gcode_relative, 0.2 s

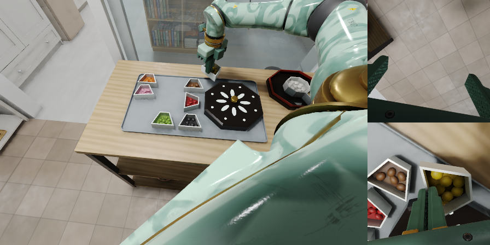R 484 -479 93, 0 0 -100, -2 -100 0, 2. L 342 384 120, 0 0 -100, 0 100 0, 110. Base. Camera 139 -45 549, 40 -34 -85, -65 -76 0

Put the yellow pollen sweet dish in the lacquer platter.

T1 G91 G1 X-31.2 Y-49.0 Z-0.5 A0.0 B-0.1 C-15.6 S0.0
